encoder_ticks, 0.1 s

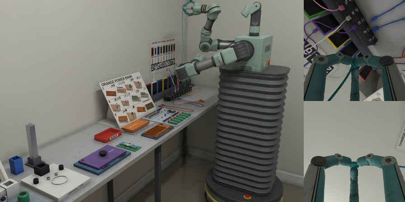R joints 85 -13 -26 114 40 -143 -75, 549 -29 705, 100 0 7, 6 50 -86, 15, tips 0 -16 132, 13 7 132, -14 7 132. L joints 66 15 -81 113 60 -117 118, 555 -18 184, 73 -10 -67, -67 10 -74, 10, tips 0 10 131, 13 -6 132, -13 -6 132. Torso joints 385. Base. Camera -464 1968 679, 52 -80 -29, -84 -54 0
3014,1905,1751,3347,2504,417,1200,15,0,-16,132,13,7,132,-14,7,132,2795,2216,1122,3335,2730,719,3392,10,0,10,131,13,-6,132,-13,-6,132,385,0,0,2048

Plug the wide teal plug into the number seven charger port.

3021,1919,1738,3347,2527,406,1229,1,0,-7,125,1,1,122,-4,-2,124,2795,2216,1122,3334,2729,719,3392,0,0,-3,119,-11,5,111,10,6,111,385,0,0,2048
